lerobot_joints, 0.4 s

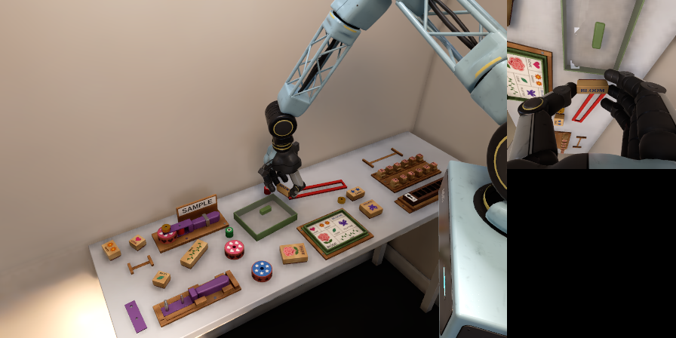R joints 56 65 27 103 -76 34 55, 565 -406 104, -4 -17 -98, 89 -46 4, 51, tips 0 -37 175, 30 30 177, 0 38 178, -30 30 177. Torso joints 778. Base. Camera 302 582 915, 29 -76 -59, -94 -35 0
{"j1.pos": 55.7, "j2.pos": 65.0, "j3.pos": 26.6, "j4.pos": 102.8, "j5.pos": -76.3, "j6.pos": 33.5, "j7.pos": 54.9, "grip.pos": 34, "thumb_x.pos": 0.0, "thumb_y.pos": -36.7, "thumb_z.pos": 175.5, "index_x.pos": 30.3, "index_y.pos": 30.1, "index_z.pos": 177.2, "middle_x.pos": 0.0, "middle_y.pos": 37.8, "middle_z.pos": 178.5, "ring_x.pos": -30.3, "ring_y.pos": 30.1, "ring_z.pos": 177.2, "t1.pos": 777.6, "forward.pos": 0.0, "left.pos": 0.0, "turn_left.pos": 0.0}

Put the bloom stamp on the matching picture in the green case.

{"j1.pos": 56.3, "j2.pos": 63.8, "j3.pos": 24.2, "j4.pos": 104.3, "j5.pos": -69.9, "j6.pos": 34.1, "j7.pos": 73.2, "grip.pos": 24, "thumb_x.pos": 0.0, "thumb_y.pos": -31.1, "thumb_z.pos": 174.7, "index_x.pos": 30.3, "index_y.pos": 30.0, "index_z.pos": 177.3, "middle_x.pos": 0.0, "middle_y.pos": 29.1, "middle_z.pos": 176.9, "ring_x.pos": -30.3, "ring_y.pos": 30.0, "ring_z.pos": 177.3, "t1.pos": 777.4, "forward.pos": 0.3, "left.pos": 0.0, "turn_left.pos": 0.0}
